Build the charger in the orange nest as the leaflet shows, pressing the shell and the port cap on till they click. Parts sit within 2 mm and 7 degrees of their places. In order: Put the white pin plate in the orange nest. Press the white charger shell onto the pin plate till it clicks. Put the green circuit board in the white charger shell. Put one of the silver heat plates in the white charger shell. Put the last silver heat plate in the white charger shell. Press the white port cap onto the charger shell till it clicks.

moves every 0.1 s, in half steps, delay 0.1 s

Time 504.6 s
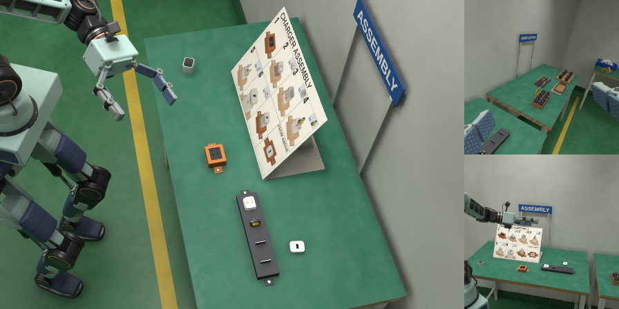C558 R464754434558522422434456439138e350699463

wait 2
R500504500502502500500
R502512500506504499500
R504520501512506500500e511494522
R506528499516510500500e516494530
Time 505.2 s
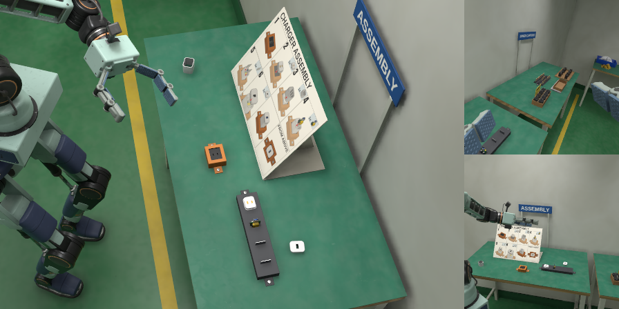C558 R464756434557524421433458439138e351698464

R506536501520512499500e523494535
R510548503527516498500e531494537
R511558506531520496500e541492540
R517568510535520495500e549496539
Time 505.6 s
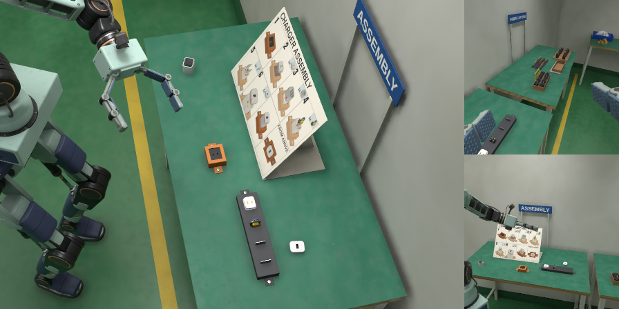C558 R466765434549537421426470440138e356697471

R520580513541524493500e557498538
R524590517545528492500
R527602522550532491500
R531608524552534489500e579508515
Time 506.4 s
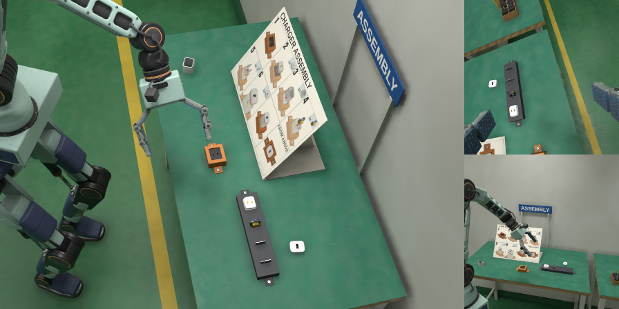C558 R479807444525581447403517481138e387700480

R558598534563554478500e575532452
R563584529562556476500e567534440
R568572519560558476500e558536431
R571556510558558476500e546540428
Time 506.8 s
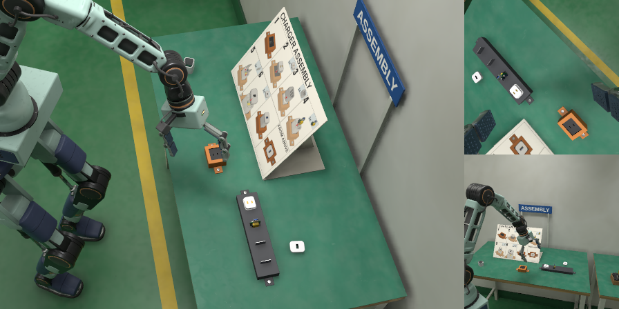C558 R491828450523595478411530533138e404707471

R571542499554558477500e536540426
R568530489549556478500e526538425
R565520481545554478500e518538426
R558512474541548481500e509534433
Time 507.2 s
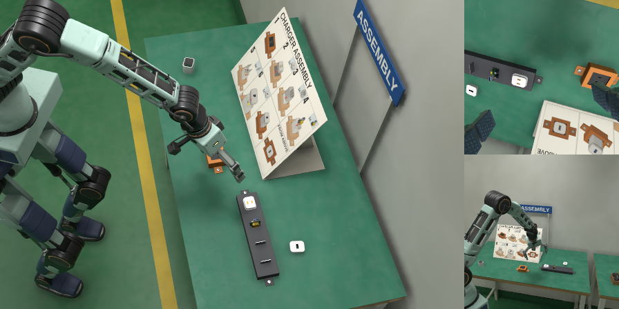C558 R506837450535594502440521577138e413715455

R551506469535544482500e504532440
R541502467528536486500e501526450
R532500472522530489500
R523498479515520492500
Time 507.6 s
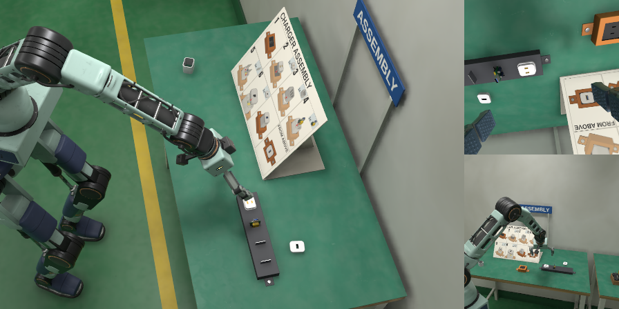C558 R517839443547588511469505595138e415722443

R512500487509512495500
hold
R500500500500500498500
R500500502
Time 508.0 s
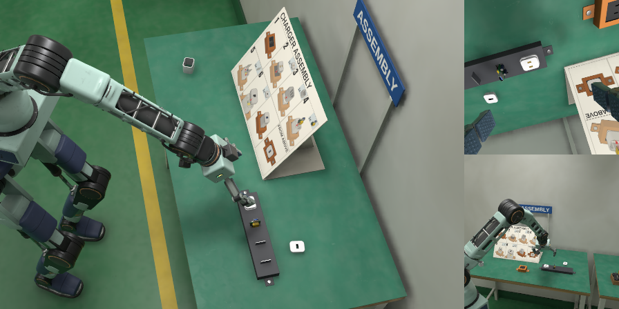C558 R519839441551585512477500597138e415724439

hold
R500500500500500500460
R502512498500500500460
R504526497500500500460
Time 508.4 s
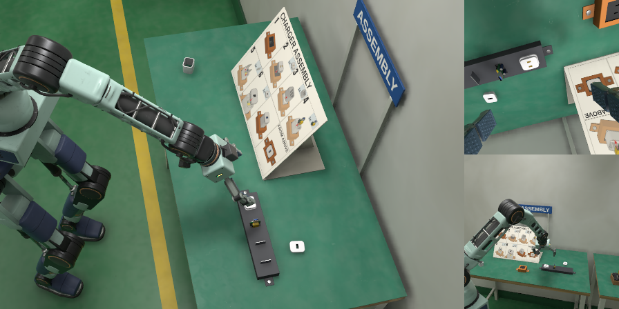C558 R519839441551585512477500597133e415724439

R508538497500500500460
R511542495500500500460
R509546495500500500460
R509546493500500500468
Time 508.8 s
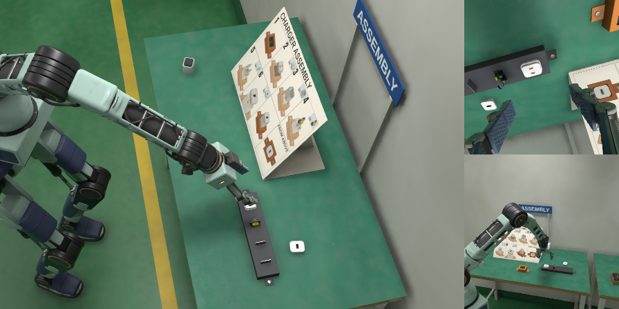C558 R521847440551585512476500597079e419729437

R509546493
R509546493
R507546495
R504542497
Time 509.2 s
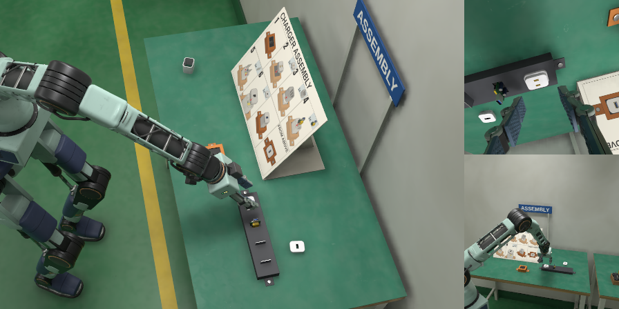C558 R523857439550585512476500597054e423736434

R502532498
R500520498
R500508500
hold
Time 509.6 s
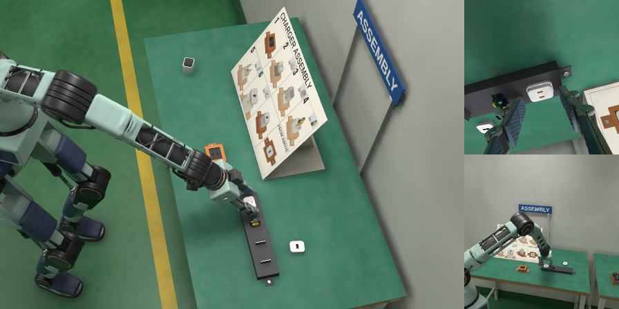C558 R523863439551585512476500597054e426741432

hold
R500500500500500500476
hold
hold
hold
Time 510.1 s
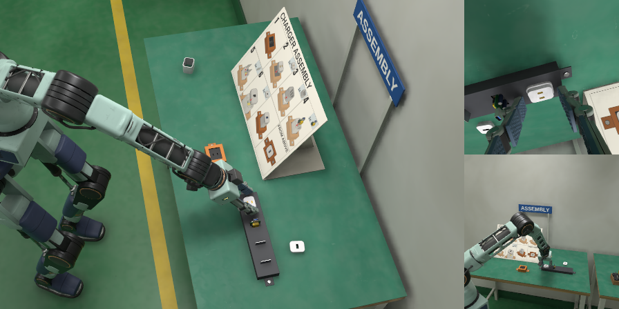C558 R523864439551585512476500597048e426742432

hold
hold
R500500500500500500494
hold
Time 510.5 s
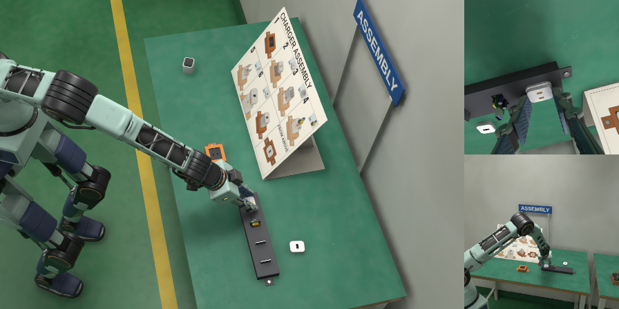C558 R523863439551585512476500597035e426741432

hold
hold
hold
R500490500
R500480500
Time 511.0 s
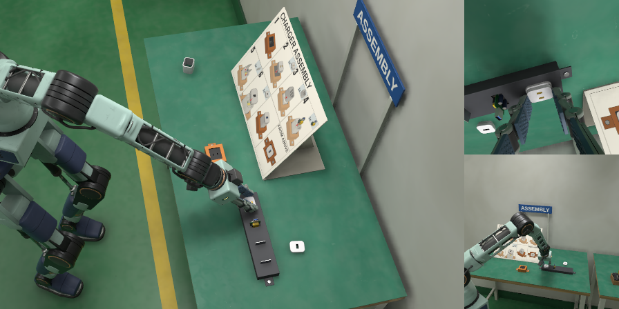C558 R523863439551585512476500597035e426741432

R497468504
R495460509
R482458528
R467464552
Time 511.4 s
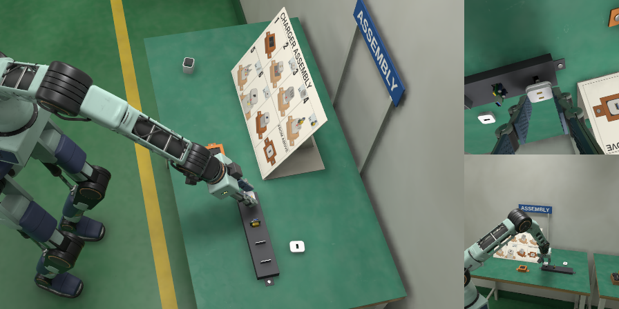C558 R522856440551585512477500597035e424737434

R454474572
R449480582
R446486584
R446490588
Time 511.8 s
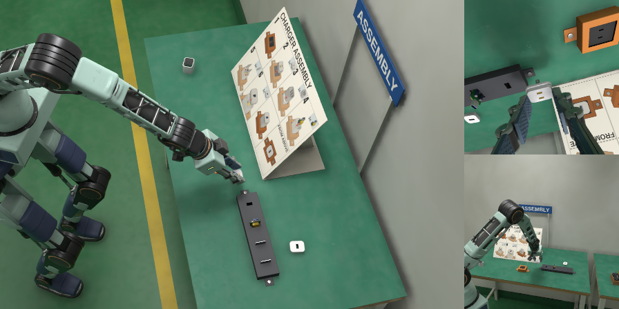C558 R512850456551585512477500597035e419726442

R446496586502500502500
R449502582
R459512565500500502500
R467520550
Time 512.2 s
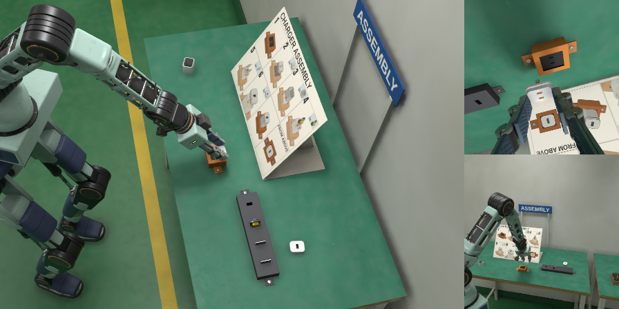C558 R501850474551585512477500597035e416718454

R482524528
R492524511
hold
R500504500
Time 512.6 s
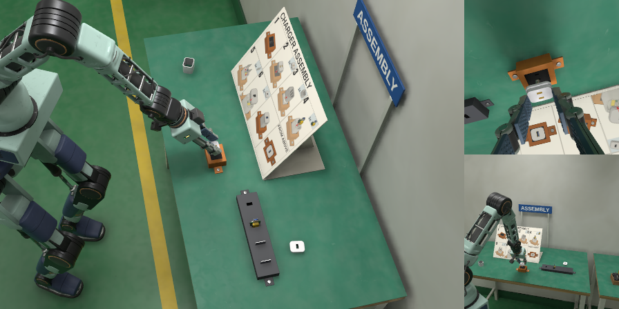C558 R498855479550586512477500597035e419719458

R500500500
hold
hold
R502504500
R502508500
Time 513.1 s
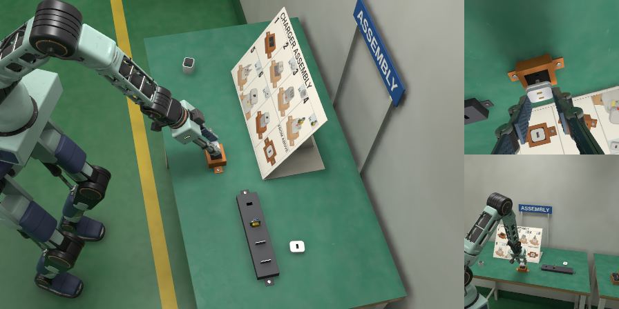C558 R498855479550585512477500597035e419719458

R504510501
R504510501
R504510503
R502510502
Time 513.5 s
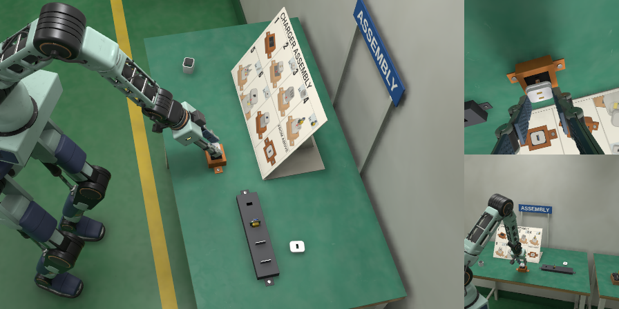C558 R498857479550586512477500597035e421721458

R500508500
R500506500
R500506500
R500508500
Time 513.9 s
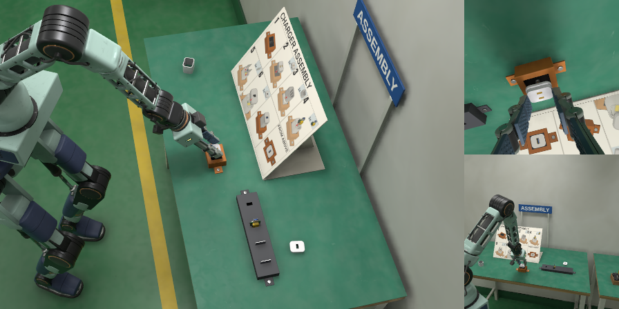C558 R498859479550585512477500597035e422722457

R500508500
R500508500
R500508500
R500510500
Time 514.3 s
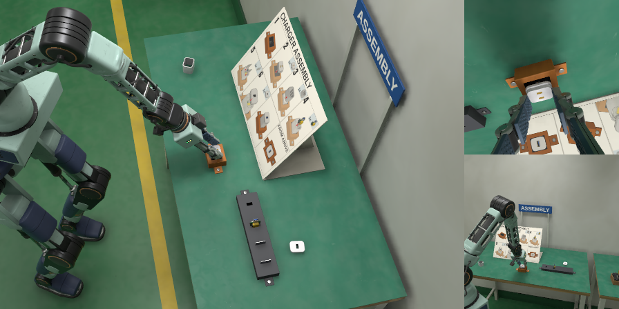C558 R499860479550585512477500597035e423723457

R500512500
R500512500
R500508500
hold
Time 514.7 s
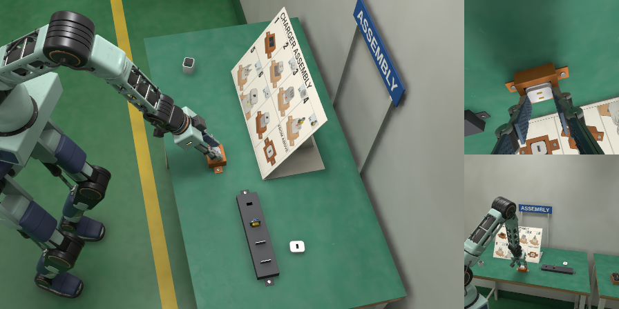C558 R499863479551585512477500597035e425725456

hold
R500502500500500500511
hold
hold
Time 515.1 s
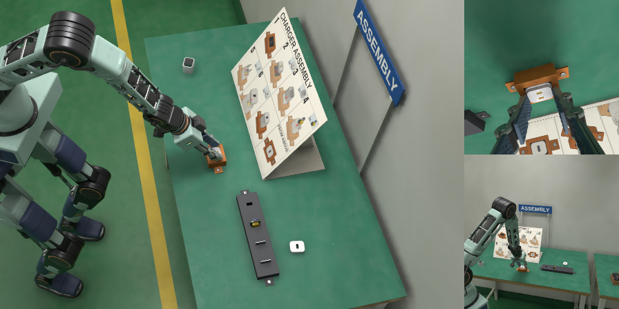C558 R499863479551585512477500597041e425725456

hold
R500492502
R500478502
R493468519500502500500
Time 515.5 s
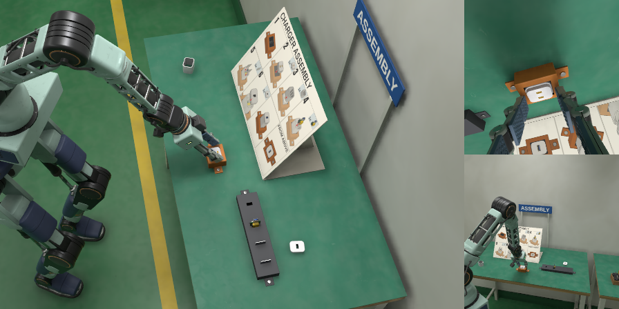C558 R499862479551585512477500597046e425725457

R486466546500504500500
R478470576500508502514
R473480593500512502500
R470488603498512502500
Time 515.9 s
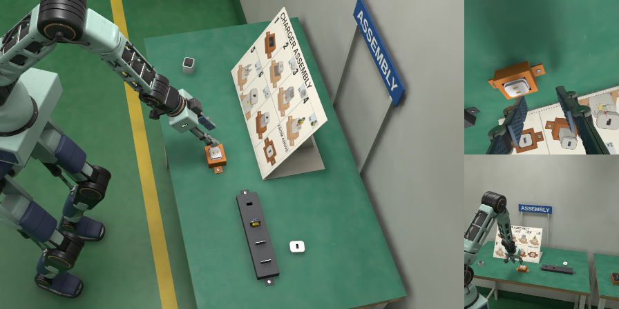C558 R495855491551586510481500598053e421718467

R468496603497514504500
R470496599499516504500e469494623
R471498593499514504500e464500614
R475498579500512502500e457504611
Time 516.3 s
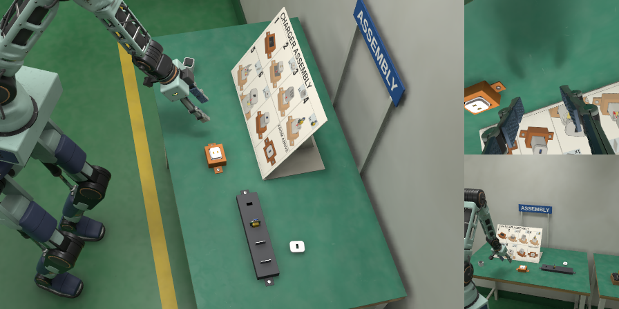C558 R489853512550587504492500600060e416715495

R476500571500510502500
R479500566500510502500
R480500562500510502500
R482500562500510502500e419538622
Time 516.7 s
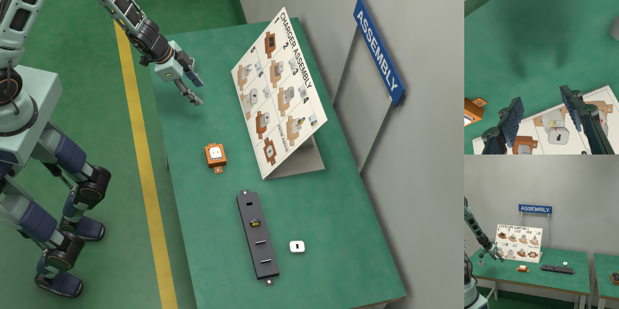C558 R485853527549587500501500600060e406717518

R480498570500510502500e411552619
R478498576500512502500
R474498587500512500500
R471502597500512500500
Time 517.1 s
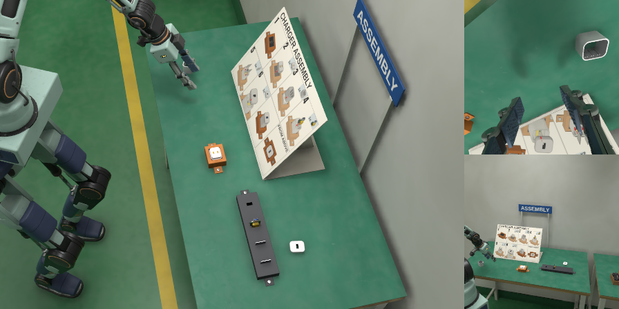C558 R480852542547588496509500600060e387727543

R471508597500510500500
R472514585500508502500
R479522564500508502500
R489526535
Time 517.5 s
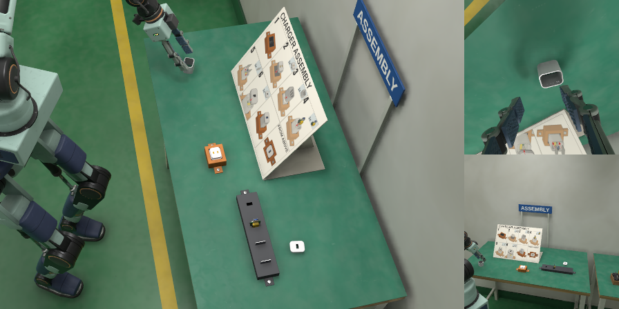C558 R474854562546588492517500599060e369743558

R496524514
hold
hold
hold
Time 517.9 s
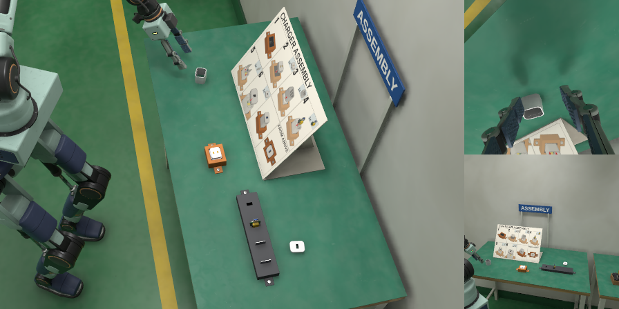C558 R474857565546588491518500598060e368749561

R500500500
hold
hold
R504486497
